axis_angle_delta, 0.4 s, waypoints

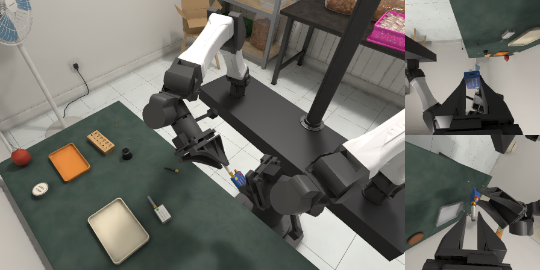R 429 16 216, -2 84 -54, -40 49 78, 22. L 407 87 176, 13 -89 -44, 99 16 -3, 29. Camera 706 284 741, -42 -53 -74, -79 61 1

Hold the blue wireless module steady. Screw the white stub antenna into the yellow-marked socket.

right position: 0.0 0.0 -0.1; rotation: 0.25 -0.77 0.59 51.6; gripper: 2.2
left gripper: 2.4
